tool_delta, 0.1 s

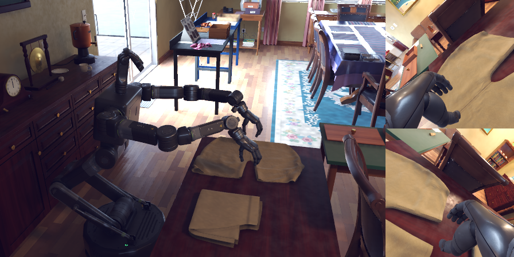R 278 920 1534, 0 100 0, 95 0 -30, 50, tips 15 14 124, 21 79 125, 4 80 126, -12 80 121, -28 82 110. L 328 918 1818, 0 100 0, -95 0 31, 50, tips 15 -14 125, 21 -79 125, 4 -79 125, -12 -80 121, -27 -82 109. Base. Camera 1026, 0 44 90, 100 0 0

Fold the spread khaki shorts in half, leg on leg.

R500500500500500500499t500500500i500500500m500500500r500500500l500500500 L501500500500500500501t500500500i500500500m500500500r500500500l500500500 B542496510
